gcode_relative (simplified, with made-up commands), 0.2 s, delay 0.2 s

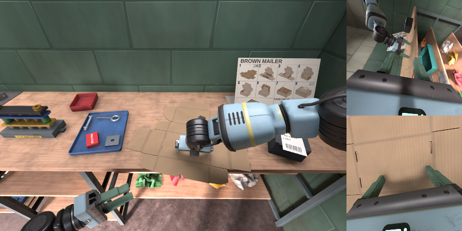R 550 -80 18, 39 -4 -92, -10 -100 0, 110. L 358 139 67, 46 -89 -1, 0 1 -100, 50. Base. Head 0 40. Camera 171 0 527, 77 0 -64, 0 -100 0

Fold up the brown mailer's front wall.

T1 G91 G1 X-22.1 Y-1.7 Z0.0 A0.1 B0.0 C3.8 S110.0
